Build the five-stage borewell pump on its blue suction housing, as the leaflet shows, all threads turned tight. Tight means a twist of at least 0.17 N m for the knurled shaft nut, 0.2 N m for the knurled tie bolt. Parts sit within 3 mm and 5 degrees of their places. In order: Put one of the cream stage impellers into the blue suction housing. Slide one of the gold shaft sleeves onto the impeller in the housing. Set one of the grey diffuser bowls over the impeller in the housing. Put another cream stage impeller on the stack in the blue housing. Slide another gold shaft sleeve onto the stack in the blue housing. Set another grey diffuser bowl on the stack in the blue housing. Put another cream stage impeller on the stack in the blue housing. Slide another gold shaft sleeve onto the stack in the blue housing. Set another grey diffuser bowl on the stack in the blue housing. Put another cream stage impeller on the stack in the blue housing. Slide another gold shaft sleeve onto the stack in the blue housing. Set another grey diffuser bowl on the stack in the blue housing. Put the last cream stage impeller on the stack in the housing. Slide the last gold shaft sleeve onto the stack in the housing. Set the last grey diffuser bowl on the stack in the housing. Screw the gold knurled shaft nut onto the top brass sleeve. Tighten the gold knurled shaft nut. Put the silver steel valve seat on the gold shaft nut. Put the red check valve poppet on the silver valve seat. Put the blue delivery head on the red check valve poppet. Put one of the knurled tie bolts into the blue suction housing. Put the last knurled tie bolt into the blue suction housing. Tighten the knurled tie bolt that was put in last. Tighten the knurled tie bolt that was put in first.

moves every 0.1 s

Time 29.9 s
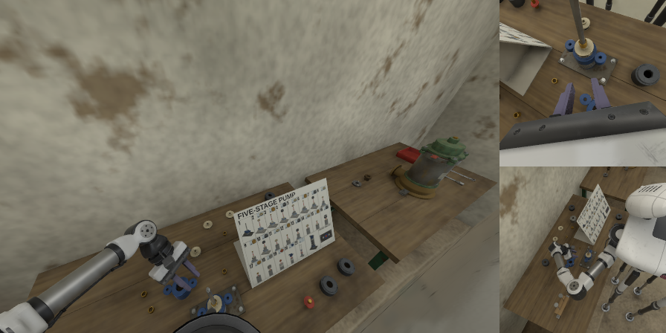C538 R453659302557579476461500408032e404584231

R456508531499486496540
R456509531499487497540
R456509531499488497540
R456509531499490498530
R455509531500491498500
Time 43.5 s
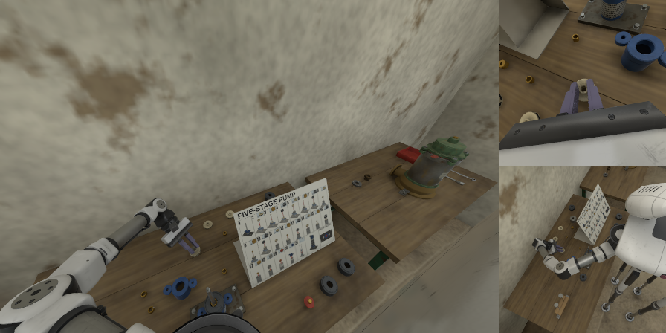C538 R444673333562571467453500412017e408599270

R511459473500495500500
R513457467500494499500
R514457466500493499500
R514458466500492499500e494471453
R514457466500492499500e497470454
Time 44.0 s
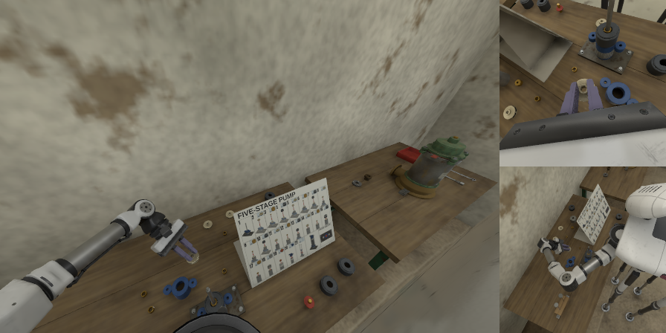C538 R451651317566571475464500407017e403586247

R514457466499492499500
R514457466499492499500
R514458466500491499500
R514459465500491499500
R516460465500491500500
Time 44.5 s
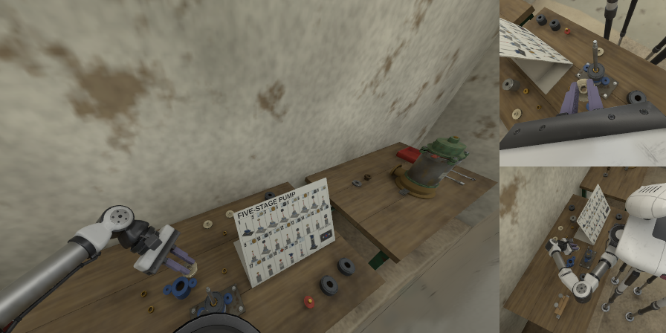C538 R459630299569571485479500402017e406573222

R517464466499492500500
R516474472500495499500
R513484480500497499500e513488476
R508492490e507492489
hold
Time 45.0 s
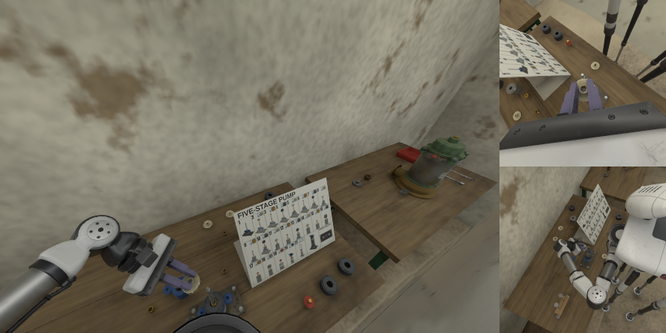C538 R465620289570571490486500401017e413565206

hold
hold
hold
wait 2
R512501498
R523502497
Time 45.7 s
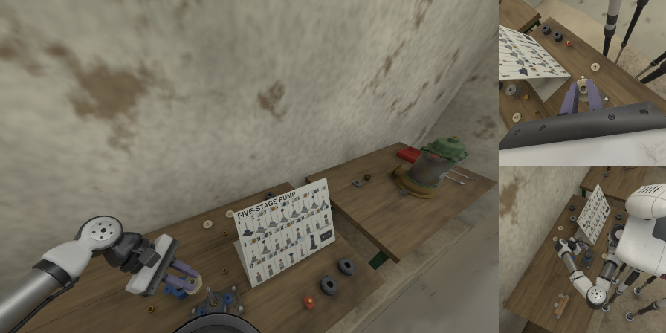C538 R468620288570571490486500401017e414565206

R526505497
R520508497
R512512498
R504514499
R500515500
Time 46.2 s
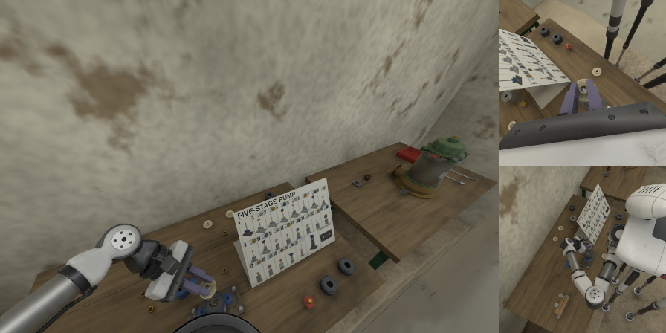C538 R475625287570571490486500401017e413567207

R499517500
R500522500e497507505
R500529500e496510506
R500537500e495514506
R500542500e495519509
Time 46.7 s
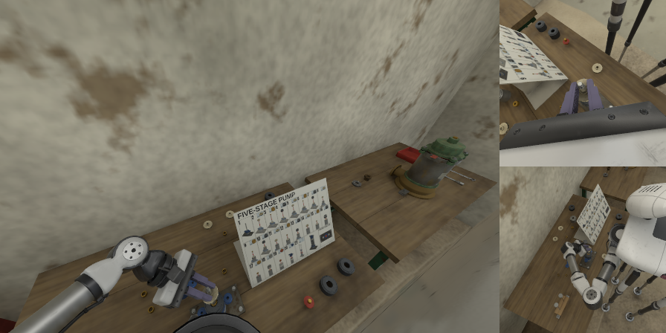C538 R475638288571570490486500401017e411573209

R500544500e495519509
R500543500
R500536500
R500529500
R500522500
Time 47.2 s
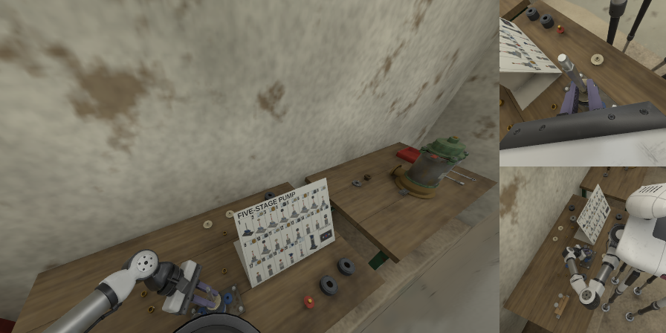C538 R475653288571570490486500401017e409581212

R500517500
R500512500
hold
hold
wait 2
R500505500
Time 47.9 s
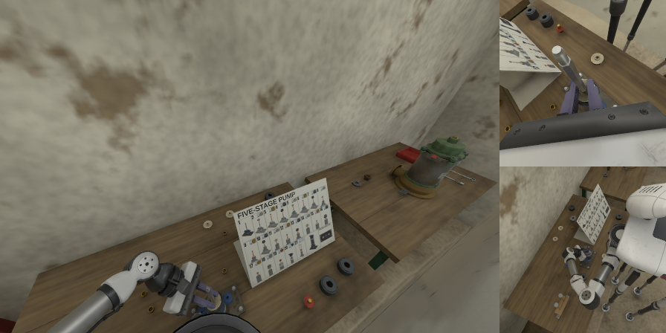C538 R475654288571570490486501401017e409582213

R500500500500500502515
R500499500
hold
hold
hold
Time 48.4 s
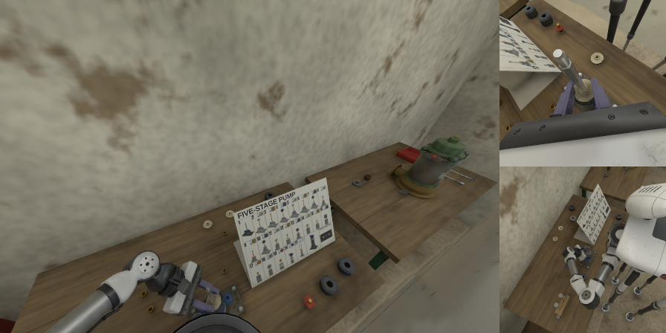C538 R475654287570571490486500401032e409581212

hold
hold
hold
R491492501
R480486502
R465491499500504502500
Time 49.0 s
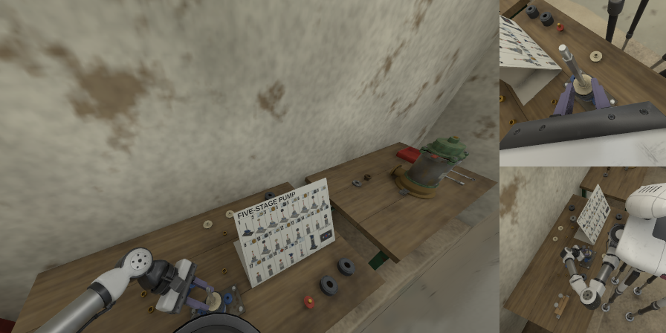C538 R470650288570571490485500401032e409579211

R455501496500510503500
R449510493501513504500
R448515493501513505503
R449519492502513505500
R450521494502513505500
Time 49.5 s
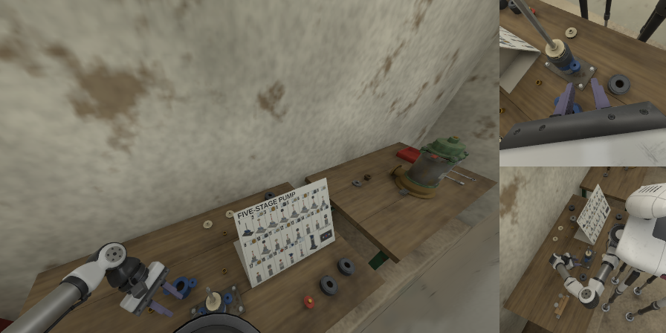C538 R444656284561576478464501407032e409578213

R450523496502513505500
R451524499502513505500
R455527503502512505500e493508521
R461530507502510504500
R473527508501507503500
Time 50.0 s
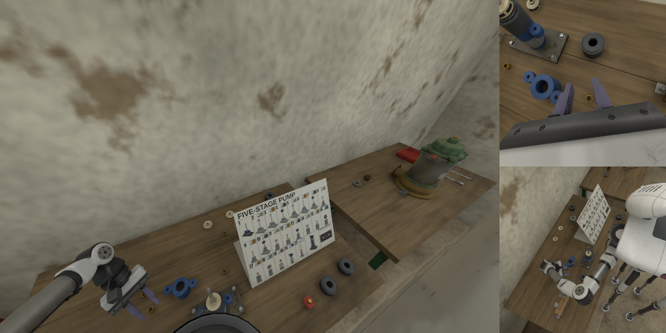C538 R422670285550581469447501415035e406583221

R484521508501504502500
R494512505500502502500
hold
hold
R500500500
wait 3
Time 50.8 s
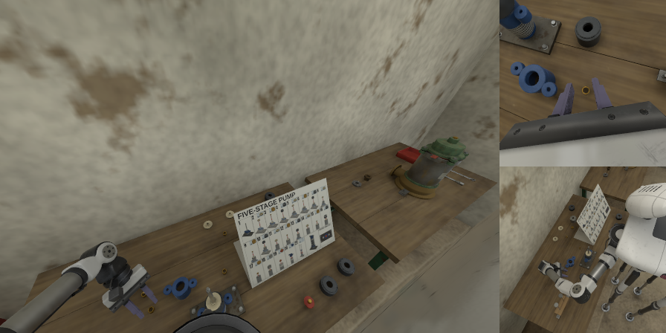C538 R419674287548582468445500417035e405586225

R499507500500503500500
R498515499500505500500
R498519500500505500500
R499518500
R500512500
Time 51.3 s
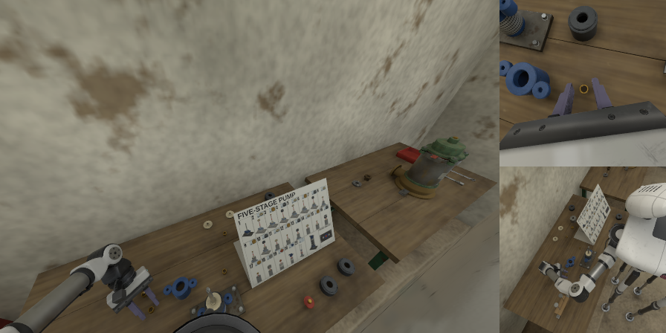C538 R419680287546582465440500420035e405590228

hold
hold
R500500500500500500465
hold
hold
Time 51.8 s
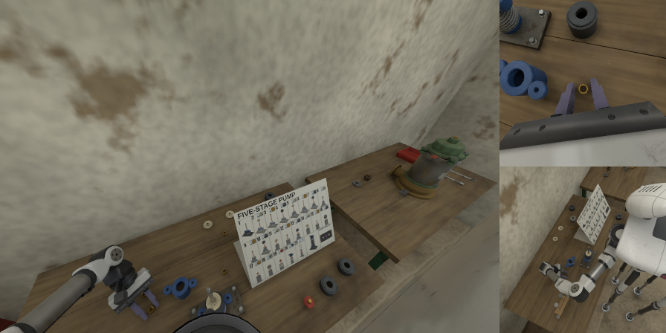C538 R419682287546582465440500420022e405590228

hold
hold
hold
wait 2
R502487499
R507474499
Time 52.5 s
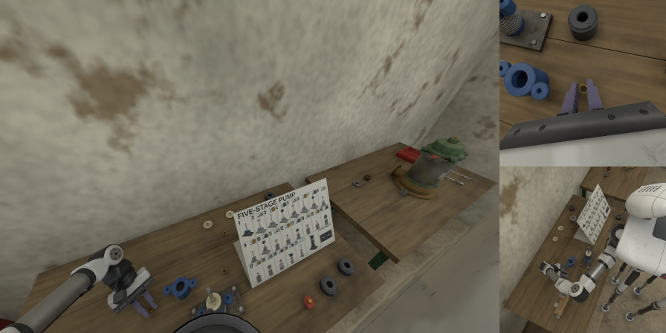C538 R419679286546582465440499420016e405590228

R517463499500499500500
R528459499
R534457500
R536457501500499499500
R536458503
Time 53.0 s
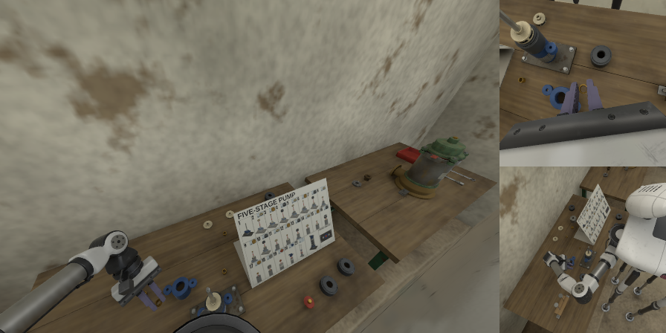C538 R434658287546582466441500419016e406577223

R536458504
R537459506
R538459506500499499500e502478503
R538460506e502477504
R538460505e503477506
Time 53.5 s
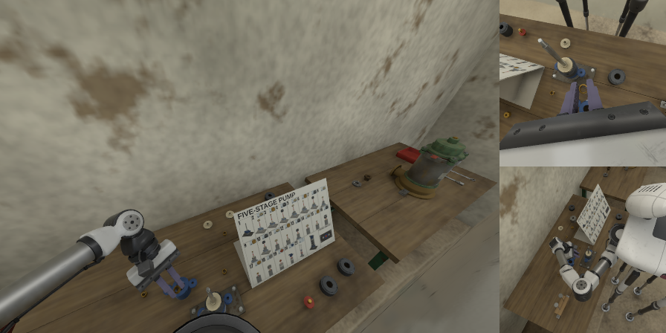C538 R453637289546582467442500419016e407566223

R539462504500498500500
R538465503
R532473501500498499500
R524483500500498499500
R513492500
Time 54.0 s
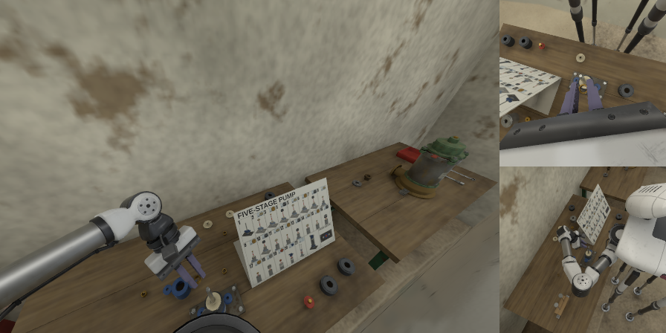C538 R469623290547582468444500417016e408557226

hold
hold
hold
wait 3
R509501493
R517502488
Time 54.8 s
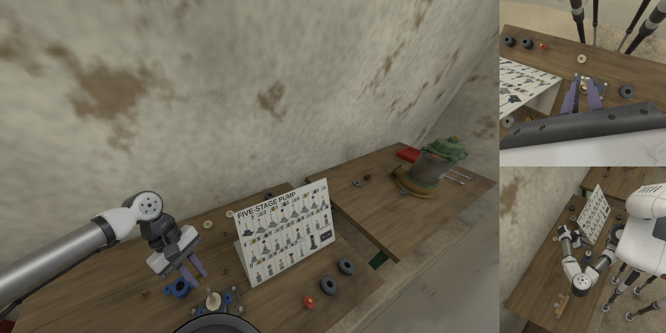C538 R470622290548582468445500417016e408557226

R516507489
R508511495e499502502
R502514498e498504502
R500515500e498504504
R500521500
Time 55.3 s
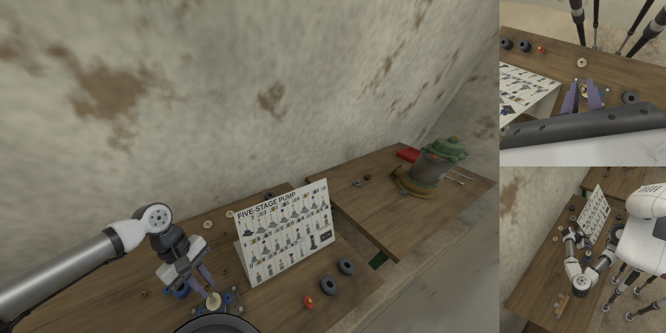C538 R475628286548582468445500417016e408559226

R500527500
R500536500
R500541500
R500539500
R500532499
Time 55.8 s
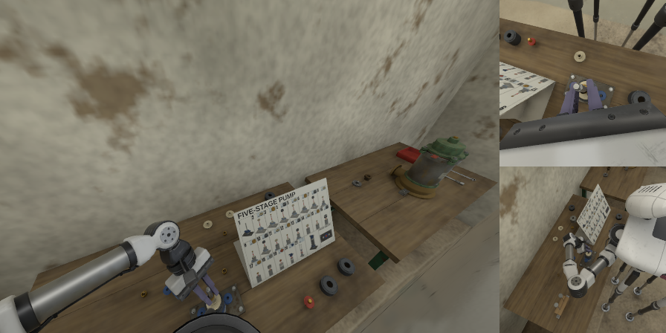C538 R475646286548582468445500417016e405568231

R500522500
R500514500
hold
R500502500
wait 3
R500500500
R500499500500500500516
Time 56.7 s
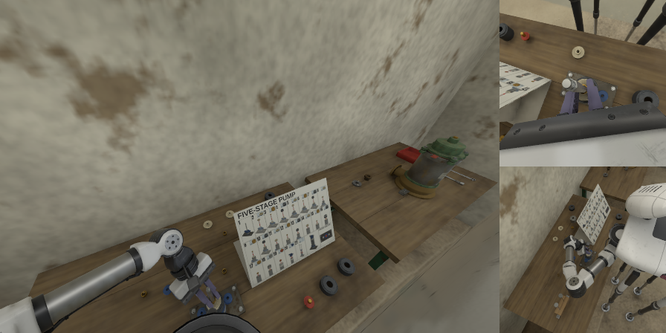C538 R475652287548582468445500417016e404572232

hold
hold
hold
hold
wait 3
R491493505
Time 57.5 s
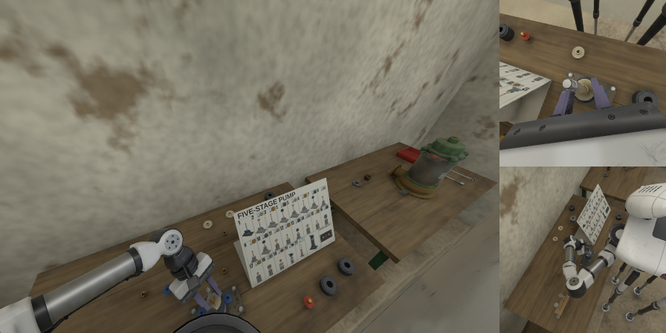C538 R475652287548582468445500417032e404571232

R481487510
R467494507e503492491
R457507499
R455516486
R459520476500501500540
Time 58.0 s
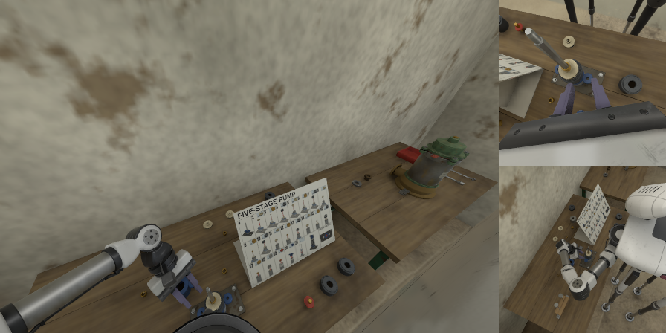C538 R461651288548582468445500417032e406570225

R465523466500500500540
R470524462500500500540
R475526461500500500540
R479526463500500501529
R485522470
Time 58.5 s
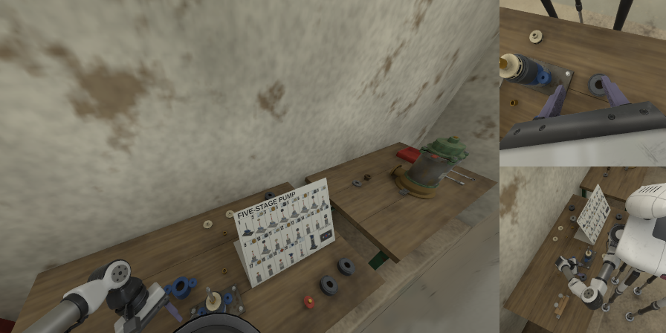C538 R444664269548582469445501417072e411573208

R491516479
R495509490
hold
hold
R500500500
hold
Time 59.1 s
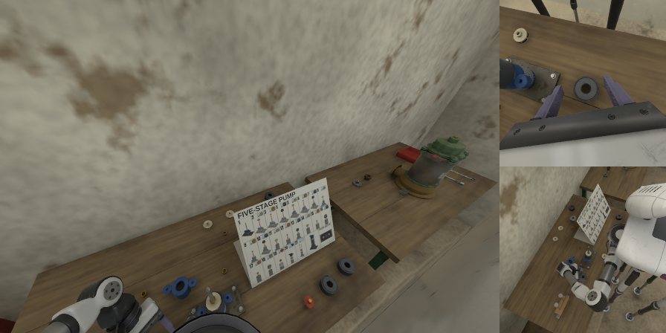C538 R441669263548582468445500417075e413574204

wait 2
R500507499
R500515499
R501520499
R501521499
R500519499
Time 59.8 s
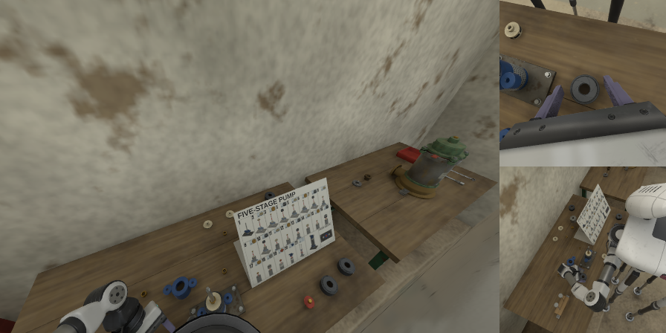C538 R441676262548582468445500417075e412578205

R500515499
R500508499
hold
hold
R500500500500500500460
R500500501500500500460
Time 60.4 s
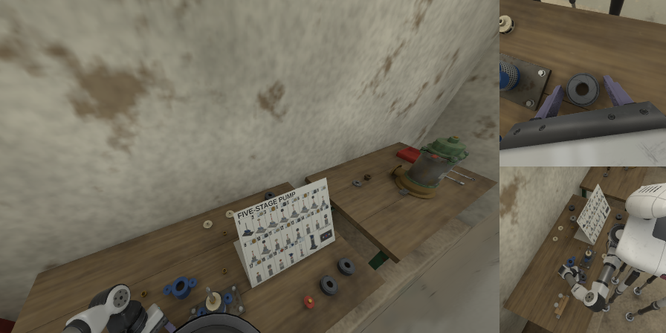C538 R441680262548582468445500417075e412581206

R500500500500500500460
R500500500
hold
R500500500500500500460
R500500500500500500490
R500500500500500500490
R500500500500500500490
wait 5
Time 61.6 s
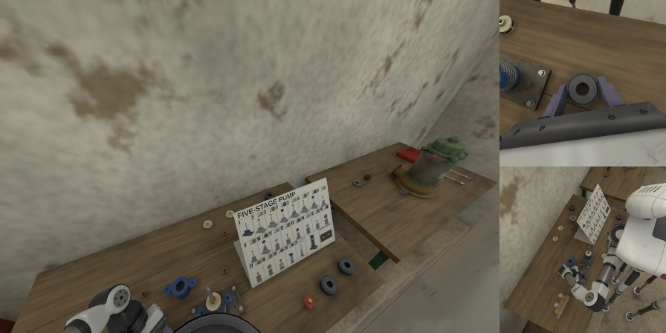C538 R441680262548582468445500417057e412581206

R501487501
R503473503
R507459507
R512453510
R515449513
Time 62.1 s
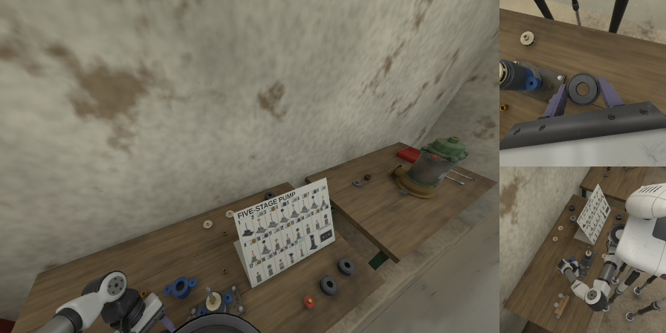C538 R445663265547582469445500417057e413571205

R517448513
R517449514
R518449514
R519450515
R521451516500501499500e501485507
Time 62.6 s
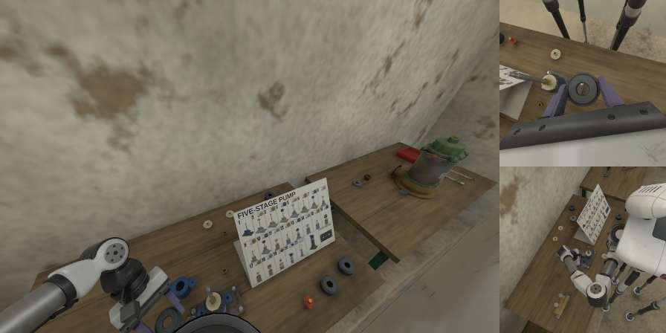C538 R454637272547582468444500417057e415557207

R524453518e497495509
R527456520
R532465522
R536475523e487505530
R532490520500499499500e486514529
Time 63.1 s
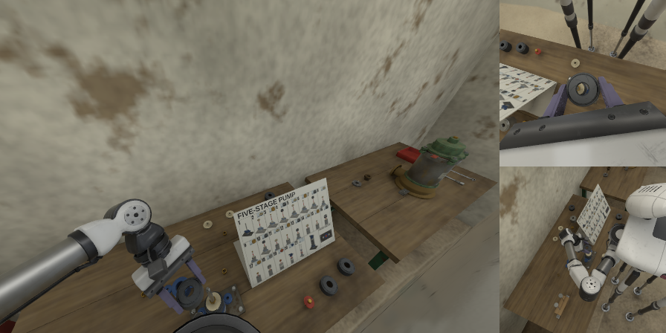C538 R469619283547582468444500417057e412554216

R523501515
R512504508
R505502503500499500500
hold
hold
hold
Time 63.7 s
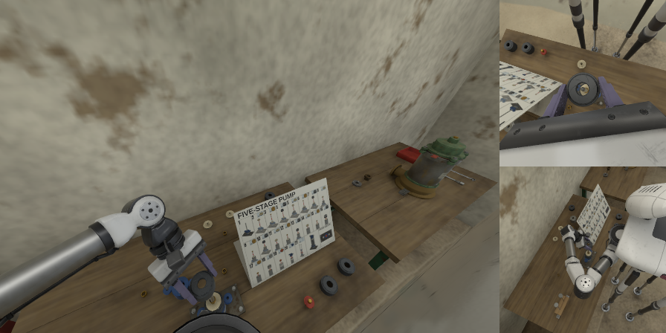C538 R474620286548582468445500417057e409557223

hold
hold
R503509501
R506520502
R505531502
R501538501
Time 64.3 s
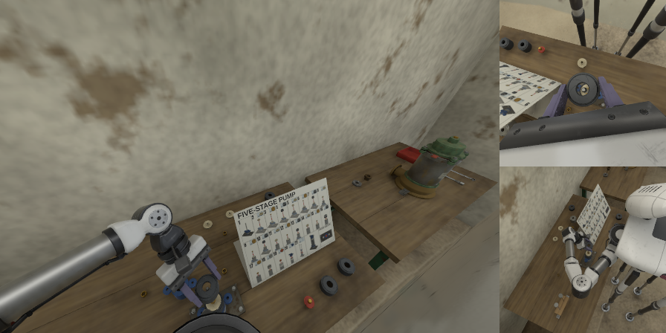C538 R475629286548582468445500417057e407560226

R500542500e494518510
R500542500
R500541500
R500538500
R500529500
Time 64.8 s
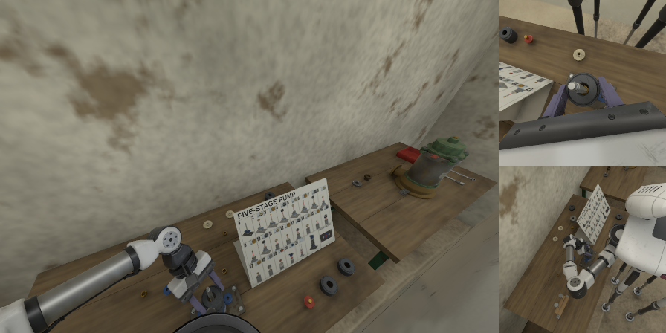C538 R475650286548582468445500417057e405571231

R500520500
R499513500
R500509500
hold
R500501500
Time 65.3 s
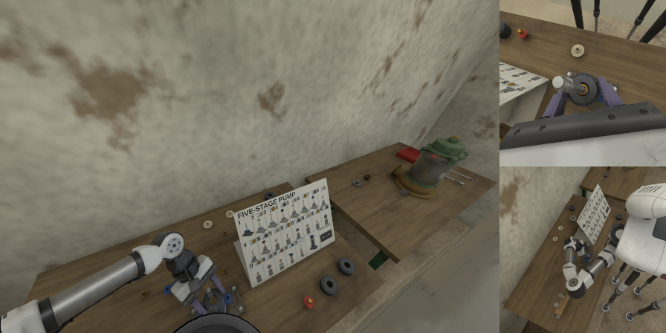C538 R475655286548582468445500416057e404575232

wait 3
R500500500500501500516
hold
R500500500500500500500
hold
hold
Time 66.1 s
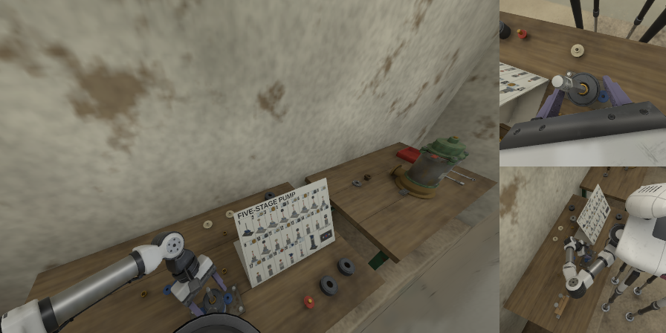C538 R475655286548582468445500417073e404575232

hold
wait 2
R491492506
R483484515500499500500
R478481530500495499500
R480484542499492498500
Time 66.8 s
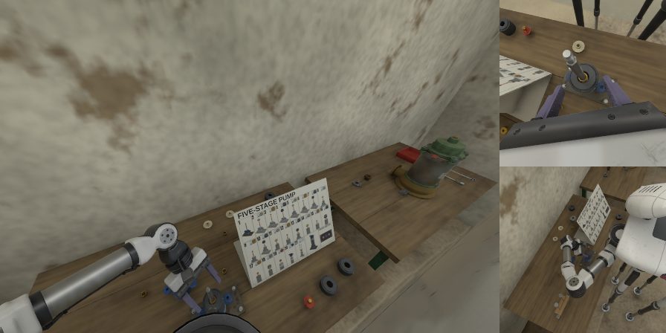C538 R470650292549582470447500415073e404573233

R486493552498488497500
R493503556498485497500
R499511557499483497500e499516536
R503514557499482497461
R506516557499482497500
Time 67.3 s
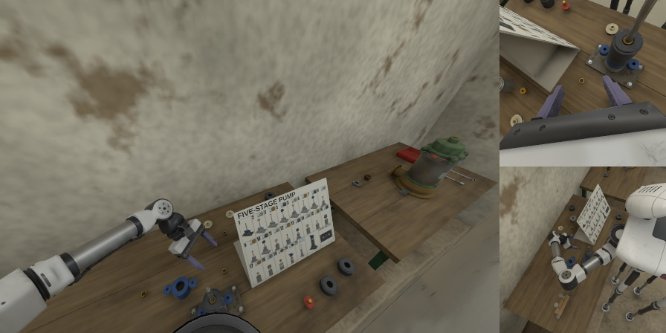C538 R466651320560578481470500405073e403579249

R506517558500482497500
R507517557500483497500
R507517557500484497500
R508517557500484498500
R509517557501484498500
